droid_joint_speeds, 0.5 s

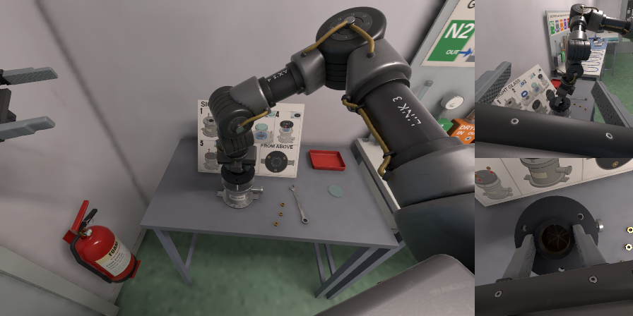R joints 111 16 -121 110 -71 -12 26, 564 -186 163, 38 -17 -91, -41 -91 0, 51. L joints 65 41 -23 92 -63 41 -131, 555 180 475, 0 -100 4, -94 -1 -34, 110. Torso joints 754. Base. Camera 129 -28 636, 69 -25 -68, -34 -94 0

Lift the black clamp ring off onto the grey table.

[0.07, -0.22, 0.13, -0.10, 0.13, 0.16, -0.42, 0.62, 0.00, 0.00, -0.01, -0.01, 0.00, 0.00, -0.01, 0.00, 0.001, 0.000, 0.000, 0.000]
